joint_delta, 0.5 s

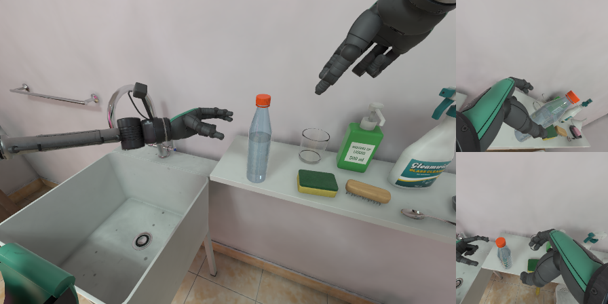R joints 115 37 -75 106 -98 83 -89, 463 1 1318, 6 46 -88, 99 -16 -2, 60, tips 15 9 124, 24 85 125, 6 84 125, -10 40 66, -21 40 59. L joints 123 82 -134 112 24 16 146, 515 208 1174, 16 -97 -16, -99 -16 -2, 92, tips 15 7 124, 24 -100 125, 6 -100 125, -10 -40 66, -21 -39 59. Torso joints 333. Camera 103 33 1406, 76 30 -58, 36 -93 -2

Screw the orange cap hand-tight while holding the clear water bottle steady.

R470581530560518449497500t500500500i500499500m500500500r500500500l500500500 L532549492473331555655501t500500500i500499500m500500500r500500500l500500500 T499
